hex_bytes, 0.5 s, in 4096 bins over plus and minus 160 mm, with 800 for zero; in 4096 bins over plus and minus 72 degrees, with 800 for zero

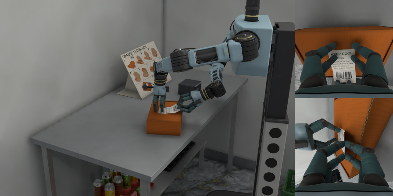R 165 813 1840, -88 47 8, 48 88 5, 0, tips 18 -4 129, 19 8 129, -19 10 128, -19 -2 129. L 60 827 1857, -1 100 0, 16 0 99, 35, tips 19 25 131, 19 -26 131, -19 -25 131, -19 26 131. Base. Camera 922, 0 38 92, 100 0 0

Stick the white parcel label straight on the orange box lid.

8047FE80B800800800FFF80080080080080080080081080F800800800800800800800800800AD97F08027F08008008008007EF80B8007EC7FF800800800
